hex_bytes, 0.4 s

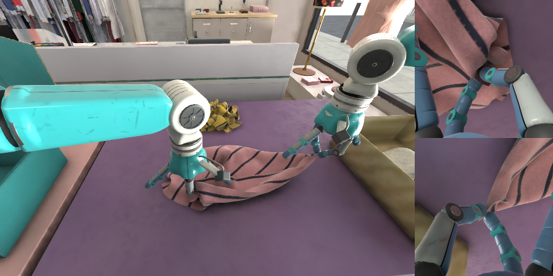R 272 303 308, -1 100 -1, -23 1 97, 0, tips 0 -5 122, 96 0 108, 0 8 122, -96 0 108. L -40 360 254, -1 100 0, 9 0 -100, 0, tips 0 3 120, 90 0 114, 0 -10 122, -96 0 109. Base. Head -5 40. Camera 1194, 0 64 77, 100 0 0

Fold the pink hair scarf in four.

800800800800800800FFF80080080080080080080080080080080080080481C748800800800FFF800800800800800800800800800800800800800800800800800
